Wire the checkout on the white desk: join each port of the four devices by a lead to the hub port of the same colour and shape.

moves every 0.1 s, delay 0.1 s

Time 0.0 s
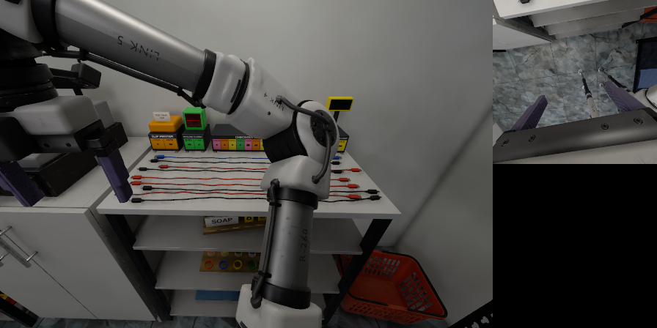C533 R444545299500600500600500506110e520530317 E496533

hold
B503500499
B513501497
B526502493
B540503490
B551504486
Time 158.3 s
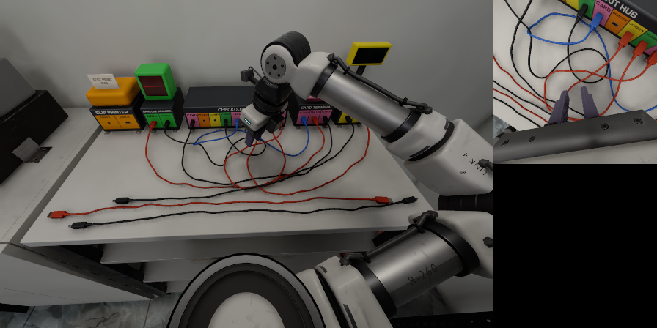C549 R499586345478596519565500576023e581555282 E500549

R446499478500488500500e482489531
R445499478500487500500e479488533
R445499478499487501500e476487534
R445499479499488501500e472486535
R446499478500488501500e469486534
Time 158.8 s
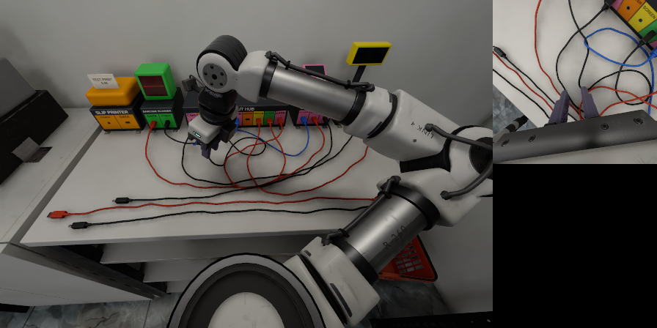C549 R471586334474596513547500588023e570549299 E500549

R446500478500488500500e465486535
R445499478500488500500e461489537
R445500479500488501500e455501542
R446502479500487501500e452504540
R447507478500486501500
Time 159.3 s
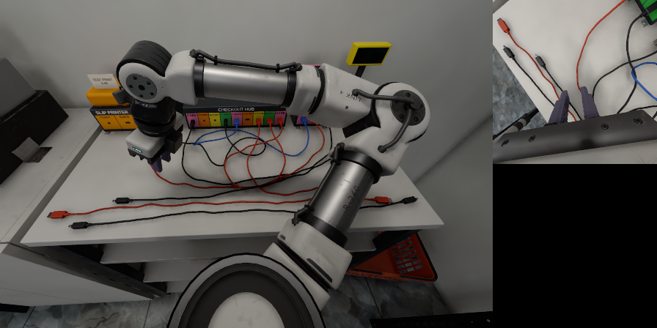C549 R444586324472596508528500596023e549546318 E500549

R448512478500484500500
R451518479500483500500
R457523481500484500500e457506521
R467522486500487501500e468507515
R479517490500490501500
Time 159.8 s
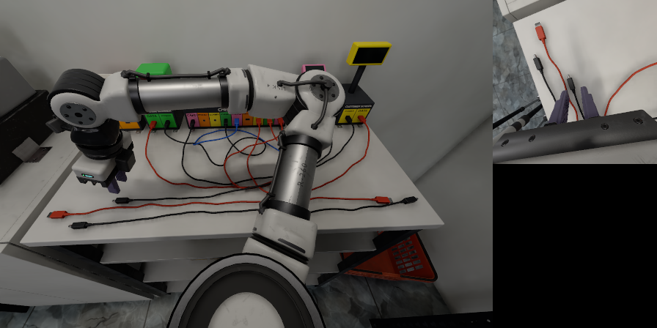C549 R423594314471596501503500600023e530546329 E500549

R489508495
hold
R500500500500500500500
hold
hold
hold
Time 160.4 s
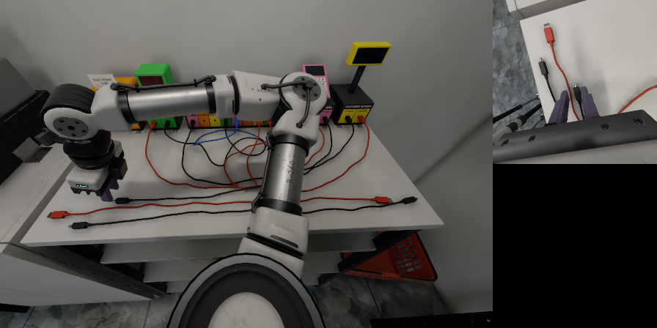C549 R419597312471596499497500600023e524548331 E500549

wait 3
R505510502500499500500
R509519503
R508523503500499500500
R504519501
R501511500e502502500
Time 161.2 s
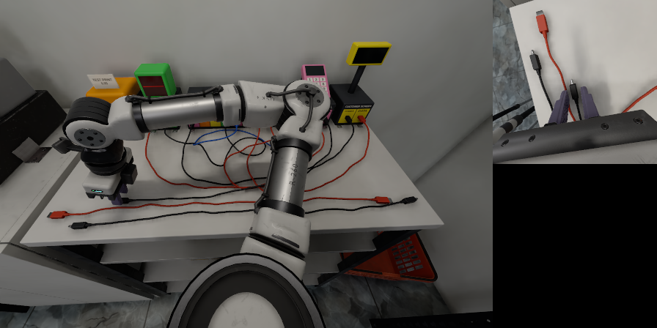C549 R421605313471596498495500600023e527553332 E500549

R500504500
hold
R500500500500500500477
hold
hold
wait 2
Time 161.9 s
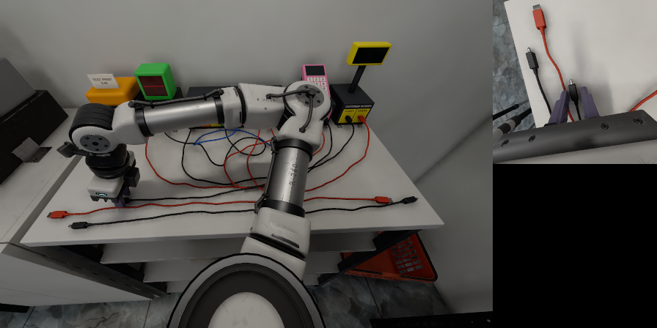C549 R421606313471596498495500600013e527553332 E500549

hold
hold
hold
R502488500500501500500
R505476501500504500500
R510465505500509500500
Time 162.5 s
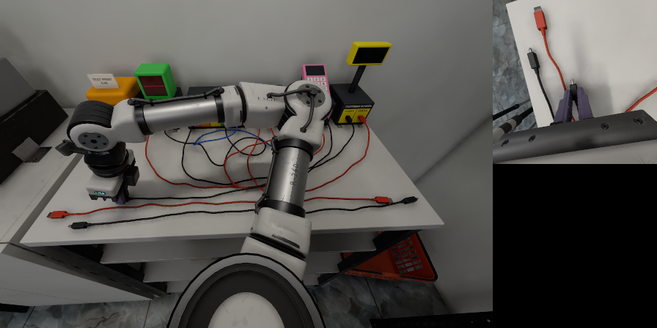C549 R422602313471596499497500600011e528551331 E500549

R515464509500513500500e516480487
R518471515500516500500e518487488
R520482519500519500500e517501493
R520490521500520500500e517506495
R520492521500520500500e518499491
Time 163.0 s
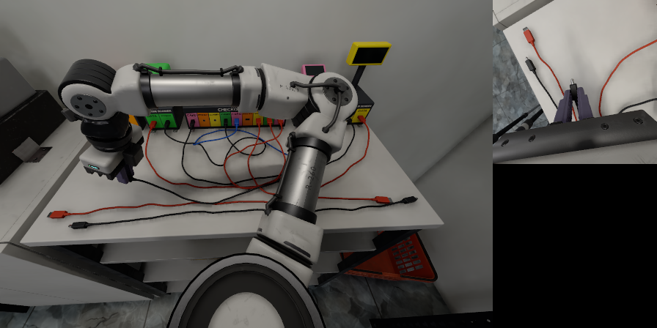C549 R431589321471596507526500597011e536548326 E500549

R521492522500520500500e518491487
R521493522500521500500
R521495524500521500500e515497490
R521496525500520500500e512508496
R522497527500520500500e512510497
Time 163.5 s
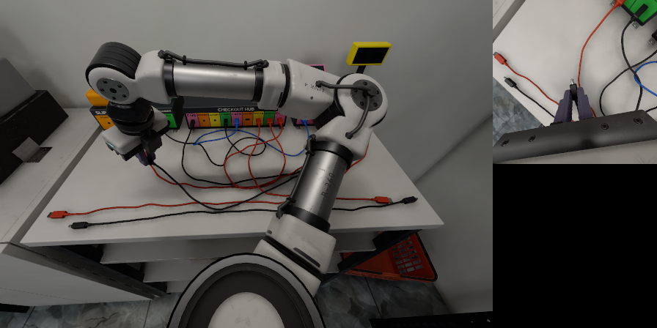C549 R441586331475596516555500584011e543545322 E500549

R523498528500520499500e511502494
R523500529500521499500e511496491
R523501530500520500500e511495490
R523502532501520500500
R524504533501520500500
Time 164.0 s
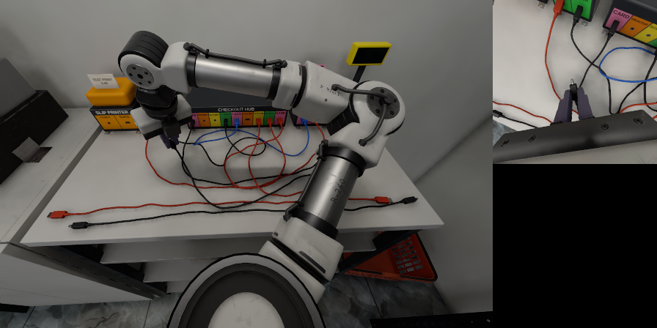C549 R452586346482596523580500560011e549546318 E500549

R524505535500521500500
R525507536500521500500e505498495
R525509537500520500500e503498496
R524512537501519500500e502500498
R523516537500518500500e501504501
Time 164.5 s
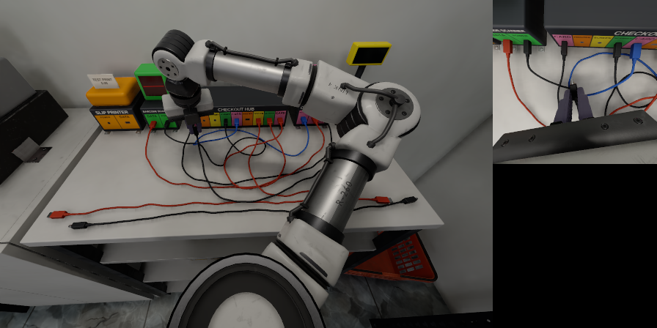C549 R465590365493596528597500525011e553546316 E500549

R522519535500517500500
R518519528500513500500
R512515520501509500500
R506508511501505500500
R502503504
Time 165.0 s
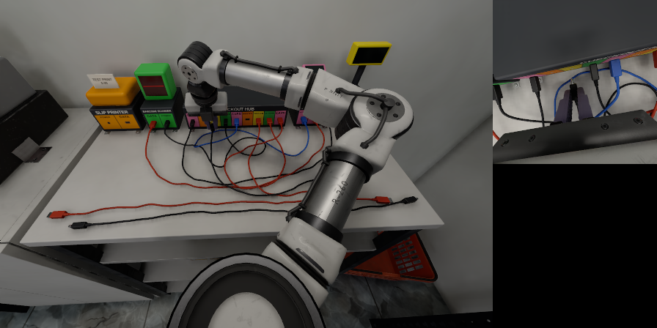C549 R473598377498596529600500505011e553549317 E500549

hold
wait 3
R500500499
hold
hold
hold
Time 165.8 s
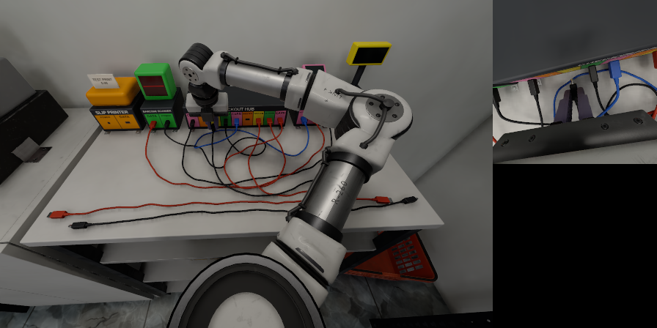C549 R473598378499596529600500504011e553549317 E500549

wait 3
R500500506
R500500512
R500500514501500500500
R500500511502500500500
R500500510502500500500e497497501
R500500510502500500500
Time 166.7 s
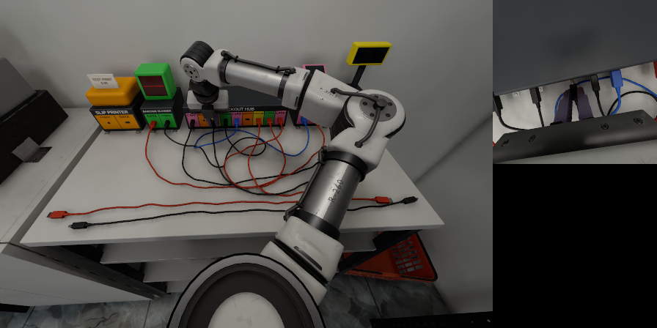C549 R473598382499595530600500504011e551550318 E500549

R499500511503500500500
R499501511
R499501510
hold
hold
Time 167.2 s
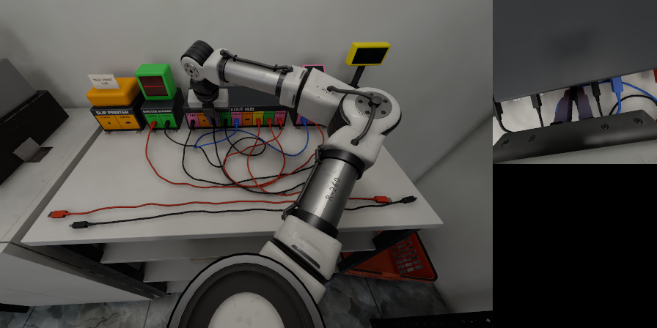C548 R473598385500595530600499504011e550550320 E500549

R499500506503500501500
R499500504502500501500
R499500501501500501500
R500499499500500500500
R500499498499500500500
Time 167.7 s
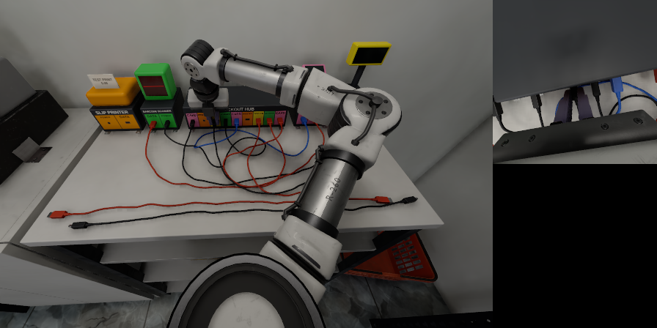C549 R473598384499595530600500504011e550550319 E500549

hold
hold
R499500498500500500512
hold
hold
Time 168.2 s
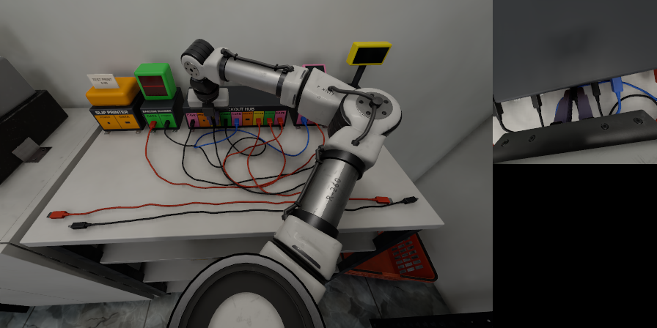C549 R473598384499596529600500504011e550550319 E500549

R500499499
hold
hold
hold
R500491493500497500500
R499482484500493500500
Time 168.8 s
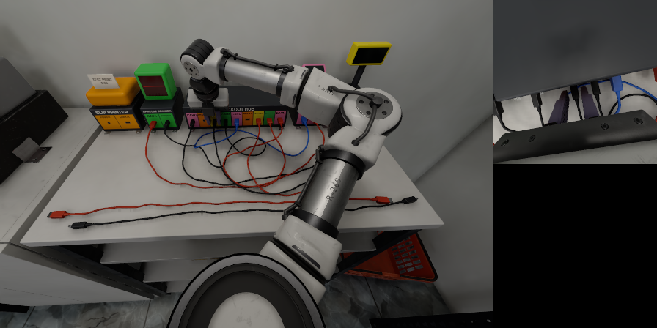C549 R473598383499596529600500504023e551549319 E500549

R494475474500487500500e508489489
R488475467500483500500
R478482463500481500500
R472491463500481500500
R467498463499480500500e493500506
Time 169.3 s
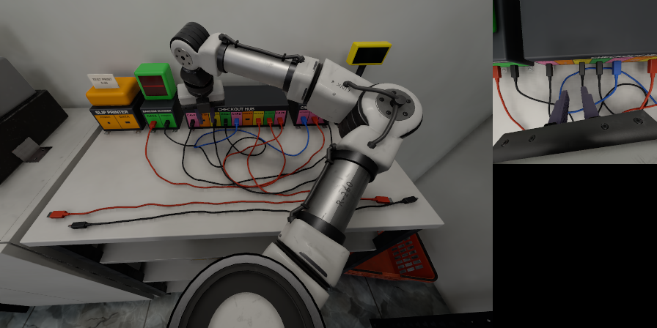C549 R469588371493596529597500526023e553546315 E500549

R467499464500480500500e491499507
R466499463500480500500e489499508
R466499463500481500500
R466499463499481500500
R467499463499480500500
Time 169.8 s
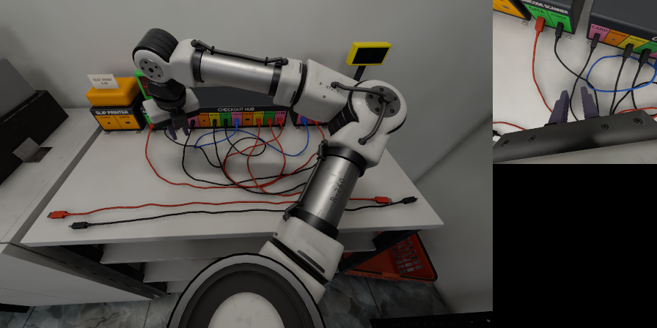C549 R450587350483596524580499559023e547546320 E500549

R467499463500480500500
R467499463500480500500e478499512
R467499462499480501500e475497511
R467498463499480501500
R467499462500480500500
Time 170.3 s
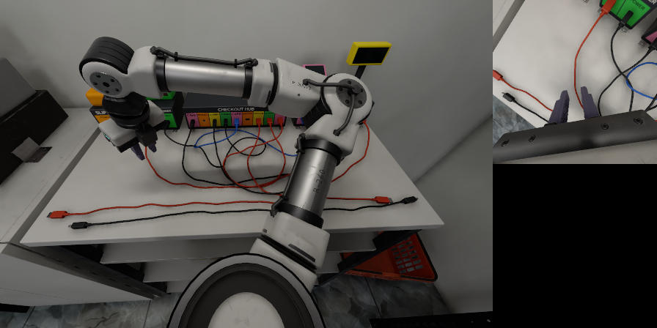C549 R434586332476596516555500583023e535546326 E500549

R467499463500480500500
R467501463500481500500
R468503463499481500500e466499510
R469508463500480500500
R470513464500480500500
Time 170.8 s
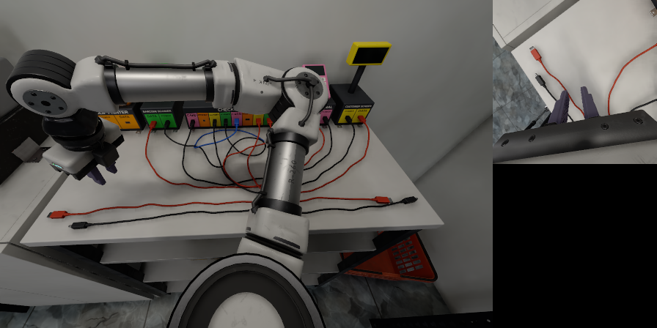C549 R417587313472596507524500597023e518546332 E500549

R472519465500481501500
R475522468499483501500
R481520476499486500500
R487515483500490500500
R493508491500495500500
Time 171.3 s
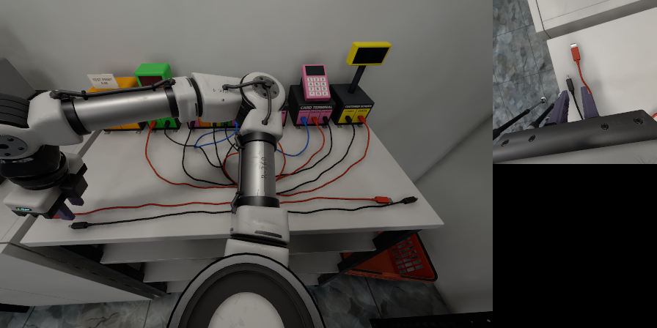C549 R405596298471596498495501600023e503551336 E500549

hold
R500500500
hold
hold
hold
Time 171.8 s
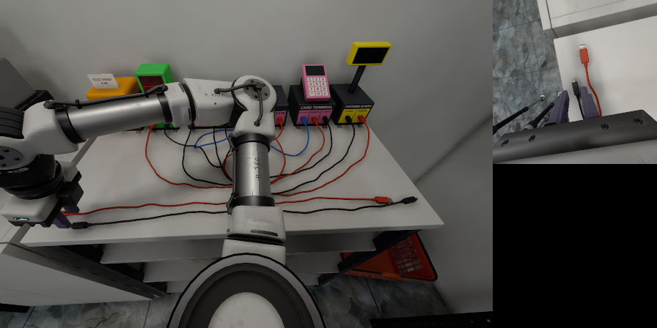C549 R404597296471596497492501600023e502552336 E500549

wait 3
R500511500e501503501
R500521500e501506502
R500524500500499500500e501508502
R499519501
R500511501
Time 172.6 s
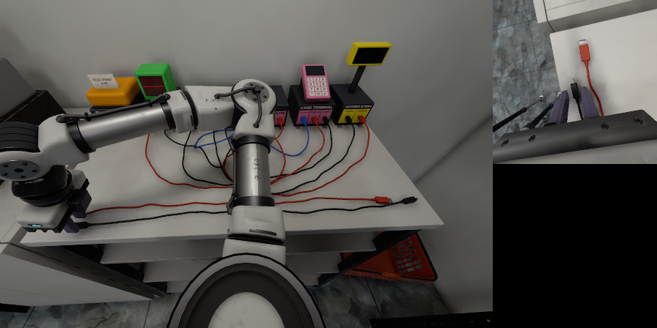C549 R404605296471596497491501600023e502554336 E500549

R500504500
hold
R500500499500500500477
R500500500
hold
hold
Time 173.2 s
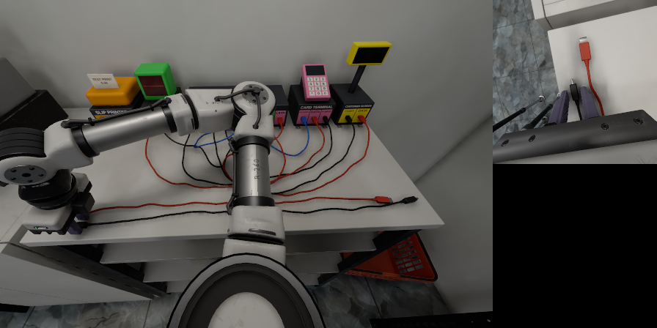C549 R404606296471596497491501600022e502555337 E500549

hold
hold
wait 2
R502488500500502500500
R504475502500505500500
R503465507500509500500
